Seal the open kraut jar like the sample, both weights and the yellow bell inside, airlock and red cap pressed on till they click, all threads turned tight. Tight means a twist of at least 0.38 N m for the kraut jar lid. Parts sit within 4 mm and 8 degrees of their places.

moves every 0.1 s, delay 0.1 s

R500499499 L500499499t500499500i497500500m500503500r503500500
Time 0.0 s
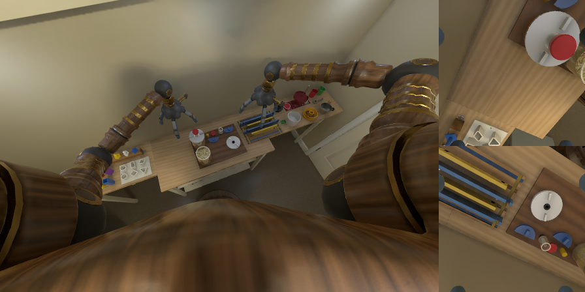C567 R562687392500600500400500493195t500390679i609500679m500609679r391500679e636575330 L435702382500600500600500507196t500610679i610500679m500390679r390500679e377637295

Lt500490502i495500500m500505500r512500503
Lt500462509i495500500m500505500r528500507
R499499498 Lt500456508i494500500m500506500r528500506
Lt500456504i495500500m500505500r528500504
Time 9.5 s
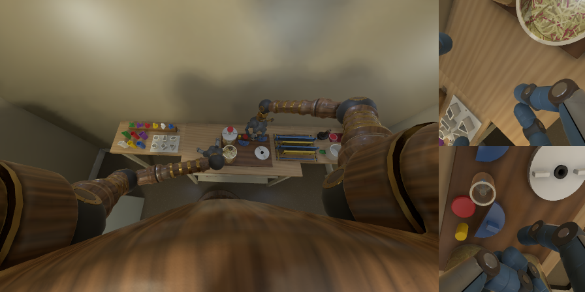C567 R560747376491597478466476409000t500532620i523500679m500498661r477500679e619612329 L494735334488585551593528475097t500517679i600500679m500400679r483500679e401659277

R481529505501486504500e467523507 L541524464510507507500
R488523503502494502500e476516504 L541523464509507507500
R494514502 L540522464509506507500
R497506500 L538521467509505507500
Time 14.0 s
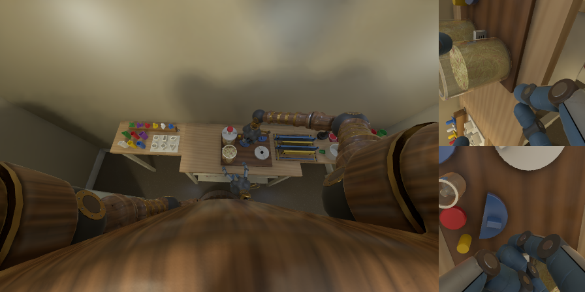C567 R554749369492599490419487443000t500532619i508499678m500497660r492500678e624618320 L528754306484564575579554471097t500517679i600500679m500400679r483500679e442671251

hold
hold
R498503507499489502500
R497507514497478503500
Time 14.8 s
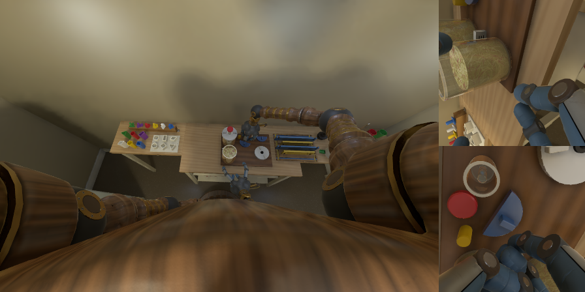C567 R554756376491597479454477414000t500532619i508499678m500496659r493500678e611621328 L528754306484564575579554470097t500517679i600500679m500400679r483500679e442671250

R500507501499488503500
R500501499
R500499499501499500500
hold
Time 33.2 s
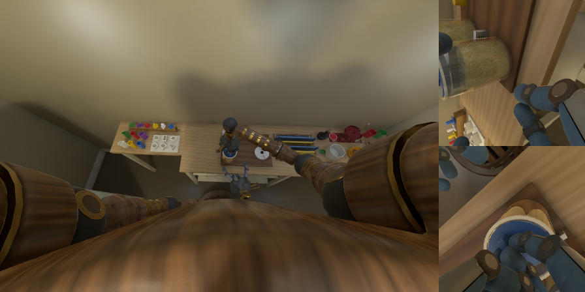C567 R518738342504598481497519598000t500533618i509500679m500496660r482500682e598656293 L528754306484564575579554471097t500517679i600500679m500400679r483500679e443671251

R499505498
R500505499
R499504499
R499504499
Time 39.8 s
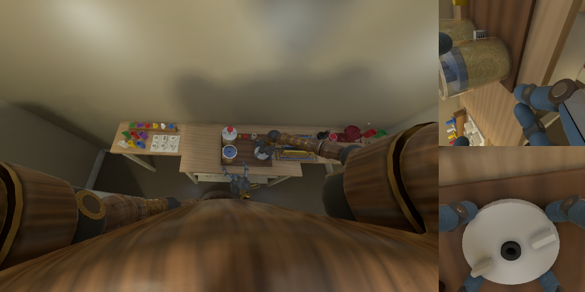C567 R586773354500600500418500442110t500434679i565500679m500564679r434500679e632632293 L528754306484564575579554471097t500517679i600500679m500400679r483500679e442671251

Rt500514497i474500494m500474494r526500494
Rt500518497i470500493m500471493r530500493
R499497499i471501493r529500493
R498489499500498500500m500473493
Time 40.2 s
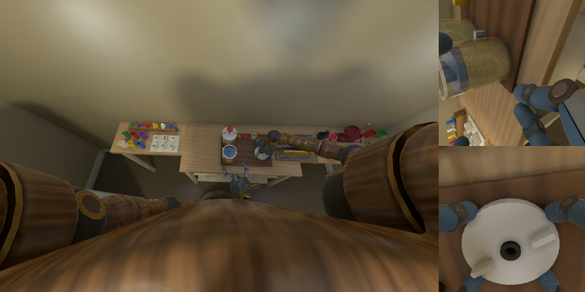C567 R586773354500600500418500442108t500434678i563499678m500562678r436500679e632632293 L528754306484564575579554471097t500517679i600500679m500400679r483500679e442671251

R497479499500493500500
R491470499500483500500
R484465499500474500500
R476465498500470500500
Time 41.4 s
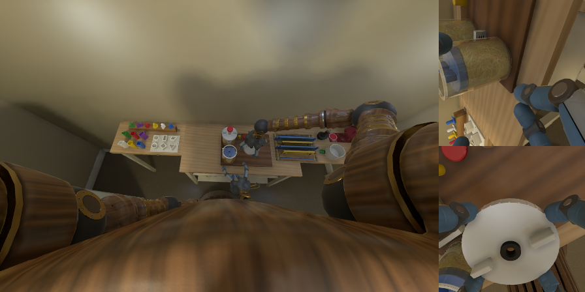C567 R555738352501600500524500403108t500434678i563500678m500562678r436500679e631604323 L528755306484564575579554471097t500517679i600500679m500400679r483500679e442671251

R463480492500469501500e479488526
R462482492500469500500
R462484491500470500500
R461486490499470500500
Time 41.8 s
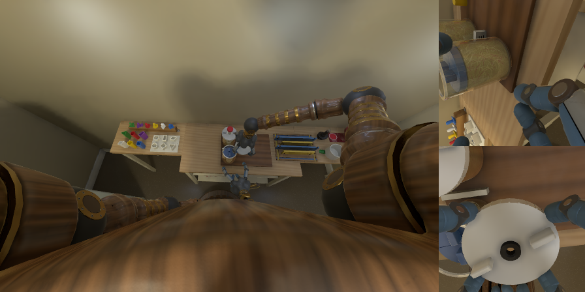C567 R538730349500600501566500425108t500434678i563500678m500562678r436500679e620598336 L528755306484564575579554471097t500517679i600500679m500400679r483500679e442671251

R461491491499470500500
R463500491500471500500
R468508492500474500500i471502493m499473493
R478513494500481501500
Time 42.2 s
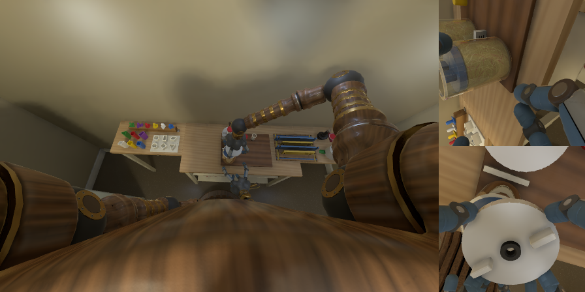C567 R523730346501600500592499461108t500434678i563500678m500562678r436500679e604595347 L528755306484564575579554471097t500517679i600500679m500400679r483500679e443671250

R488514497500489501500
R495508498
hold
hold
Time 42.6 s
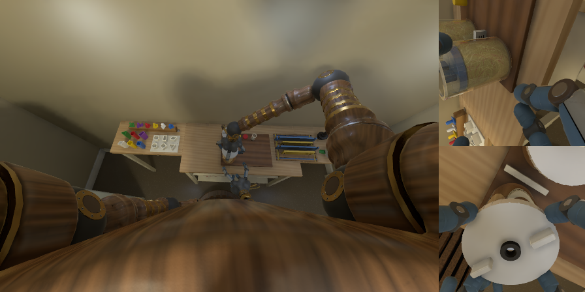C567 R520734345500600500596500470108t500434678i563500678m500562678r436499679e599597348 L528755306484564575579554471097t500517679i600500679m500400679r483500679e443671250

hold
R499500499
R499502499
R499504499
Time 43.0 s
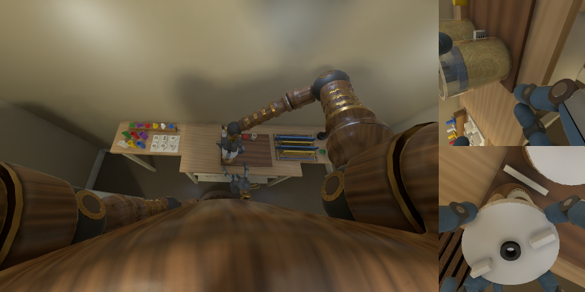C567 R520735345500600500595500470108t500434678i563500678m500562678r436499679e599597348 L528755306484564575579554471097t500517679i600500679m500400679r483500679e443671250

R499505498
R499505498
R499504499
R499504499
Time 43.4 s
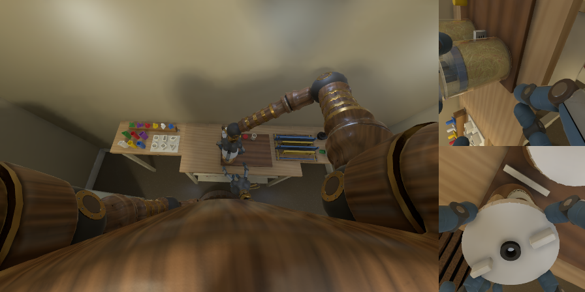C567 R520737345500600500595500470108t500434678i563500678m500562678r436499679e598599348 L528755306484564575579554471097t500517679i600500679m500400679r483500679e443671250

R499505499
R499505499
R499504499
R499504499
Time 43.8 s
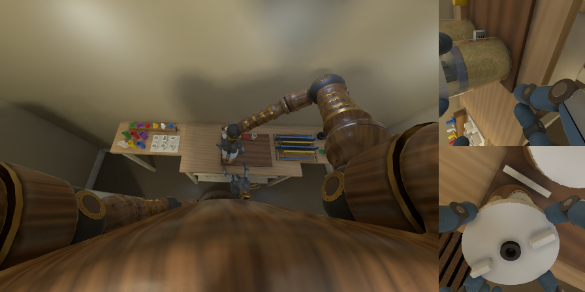C567 R520739345500600500595500470108t500434678i563500678m500562678r436499679e598600348 L528755306484564575579554471097t500517679i600500679m500400679r483500679e443671250

R499504499
R499504498
R499499499
hold
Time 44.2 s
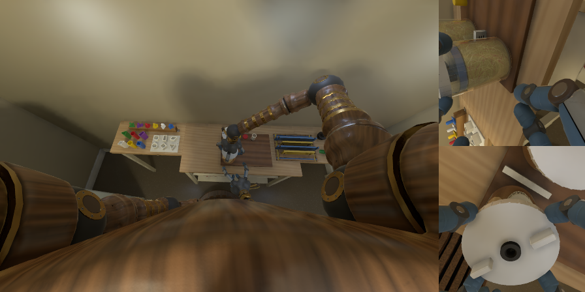C567 R520740346500600500595500470108t500434678i563500678m500562678r436499678e597601348 L528755306484564575579554471097t500517679i600500679m500400679r483500679e443671251

hold
R499499498
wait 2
R499499498500502500500
R499500498500512500500
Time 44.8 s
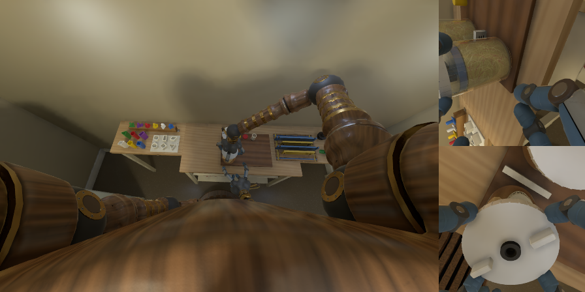C567 R520740345500600500595500469108t500434678i563500678m500562678r436499678e598601347 L528755306484564575579554471097t500517679i600500679m500400679r483500679e443671250

R499500498500522500500
R499500497500528500500
R499500497500532500500
R499500497500533500500
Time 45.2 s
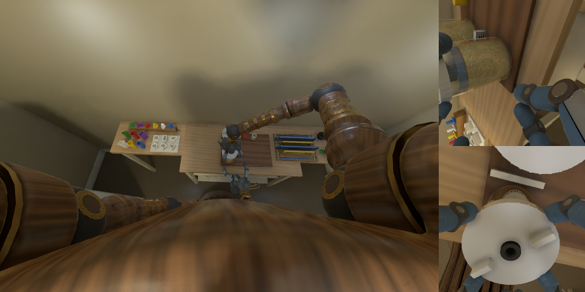C567 R520740345500600500575500434108t500434678i563500678m500562678r436499678e603608341 L528755306484564575579554470097t500517679i600500679m500400679r483500679e443671250

R499501497500533500500
R499501497500533500500
R499501497500533500500
R498501497500532500500
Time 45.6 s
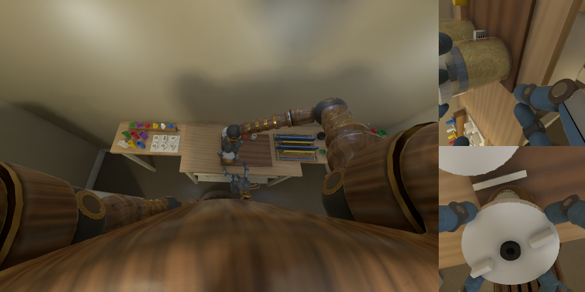C567 R520741345500600500535500406107t500434678i563500678m500562678r436499678e609618333 L528755306484564575579554470097t500517679i600500679m500400679r483500679e443671250

R498501497500532500500
R498501497500533500500
R498502497500533500500
R498501498500533500500
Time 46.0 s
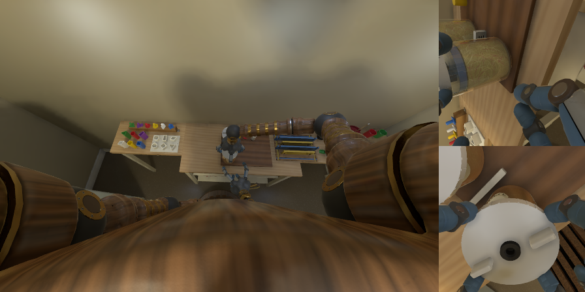C567 R519741345500600500486500401107t500434678i563500678m500562678r436499678e611627323 L528755306484564575579554470097t500517679i600500679m500400679r483500679e442671250

R498501497500533500500
R498502498500533500500
R498502498500532500500
R498501498500532500500
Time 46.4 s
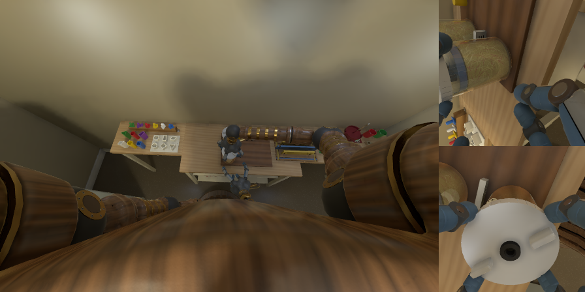C567 R519741345500600500440500420107t500434679i563500678m500561678r436499678e612637313 L528755306484564575579554470097t500517679i600500679m500400679r483500679e442671251

R498501498500533500500
R498501498500533500500
R498501498500533500500
R498502498500533500500
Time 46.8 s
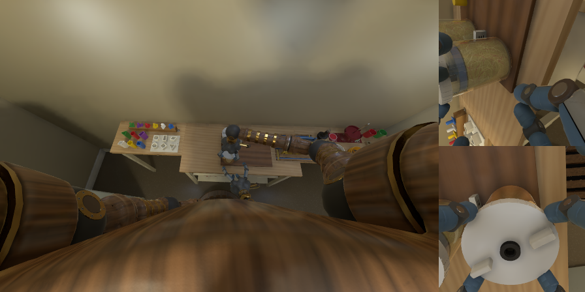C567 R519741345500600500409500458107t500434679i563500678m500562678r436499678e610645301 L528755306484564575579554470097t500517679i600500679m500400679r483500679e442671251

R498501498500533500500
R498501498500532500500
R498501498500532500500
R498501498500533500500
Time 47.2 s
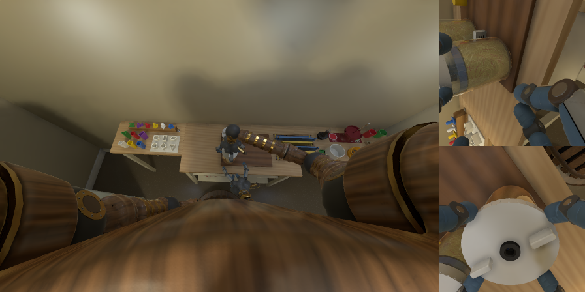C567 R519741346500600500400500506107t500434679i563500678m499562678r436499678e605653291 L528755306484564575579554470097t500517679i600500679m500400679r483500679e442671251

R498502498500533500500
R498501498500533500500
R498501498500533500500m500474494r528502494
R498501499500533500500
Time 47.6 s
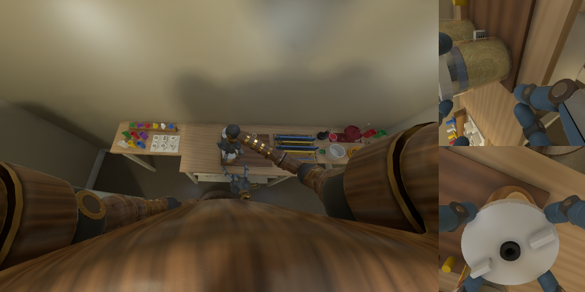C567 R519741346500600500416500553107t500434678i563500678m499562678r436499678e598660280 L528755306484564575579554471097t500517679i600500679m500400679r483500679e443671251

R499501498500532500500
R499501498500532500500
R498501499500533500500
R498501499500533500500
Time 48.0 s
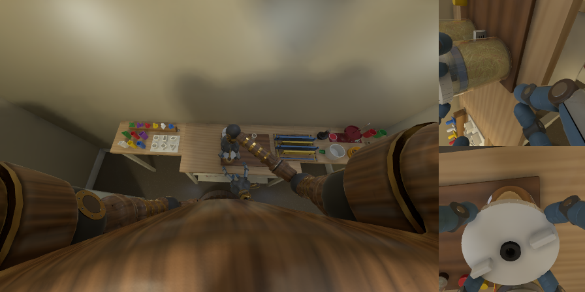C567 R519741346500600500451500587107t500434679i563500678m499562678r436499678e591665271 L528755306484564575579554471097t500517679i600500679m500400679r483500679e443671251

R499501498500533500500
R499501498500533500500
R499501499500533500500
R499501499500533500500
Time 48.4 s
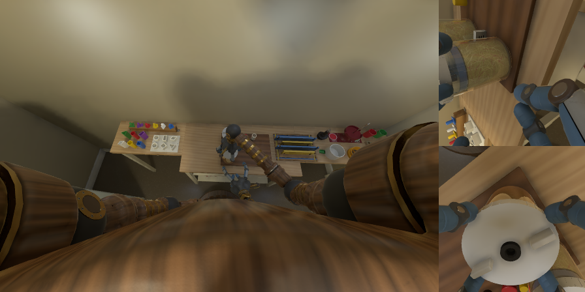C567 R519741346500600500499500600107t500435679i563500678m499562678r436500678e584668265 L528755306484564575579554471097t500517679i600500679m500400679r483500679e443671251

R499501498500532500500
R499500498500532500500
R499500499500533500500
R499501498500533500500
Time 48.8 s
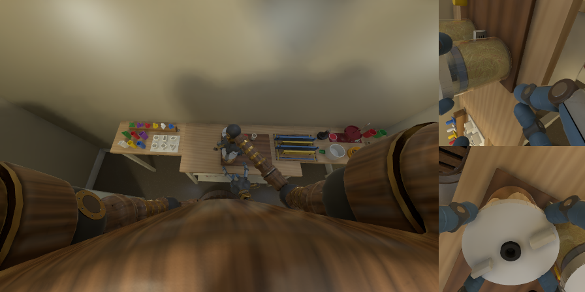C567 R520741346500600500547500588107t500435679i563500678m499562678r436500679e579669261 L528755306484564575579554471097t500517679i600500679m500400679r483500679e443671251

R500501498500532500500
R500501498500532500500
R500500498500532500500
R500501498500532500500
